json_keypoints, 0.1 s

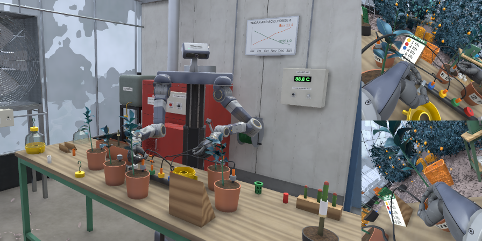R 749 -114 176, 45 84 -31, 88 -47 1, 0, tips 18 42 106, 19 55 109, 6 44 63, -10 41 57, -21 41 52. L 581 98 172, 25 -80 -54, -95 -30 0, 13, tips 17 -27 107, 17 -67 108, 7 -44 74, -10 -40 66, -21 -39 59. Base. Camera 2078 326 624, -97 -19 -18, -20 98 3
{"right": {"points": [695.2, -214.2, 213.8, 739.9, -108.9, 176.1, 757.6, -118.2, 176.2], "thumb": [17.5, 42.1, 106.0], "index": [18.9, 55.0, 108.5], "middle": [6.3, 44.3, 63.3], "ring": [-9.8, 40.9, 57.3], "little": [-21.4, 40.6, 51.7]}, "left": {"points": [551.0, 193.8, 237.8, 565.3, 92.8, 172.4, 596.9, 102.8, 172.3], "thumb": [17.3, -27.1, 106.7], "index": [17.2, -66.8, 107.8], "middle": [6.6, -43.8, 73.7], "ring": [-9.8, -40.2, 65.8], "little": [-21.2, -39.3, 59.2]}, "base": [0.0, 0.0, 0.000]}

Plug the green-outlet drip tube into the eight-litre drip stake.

{"right": {"points": [694.1, -215.6, 196.1, 738.4, -110.3, 157.9, 756.0, -119.6, 157.8], "thumb": [22.5, 66.1, 87.0], "index": [25.0, 29.8, 87.4], "middle": [6.3, 44.8, 62.8], "ring": [-10.4, 41.5, 56.8], "little": [-21.2, 41.2, 51.0]}, "left": {"points": [551.5, 193.5, 237.7, 565.8, 92.6, 172.3, 597.3, 102.5, 172.2], "thumb": [17.3, -27.2, 106.7], "index": [17.0, -67.5, 107.5], "middle": [6.6, -43.8, 73.9], "ring": [-9.8, -40.4, 65.7], "little": [-21.0, -39.2, 59.2]}}
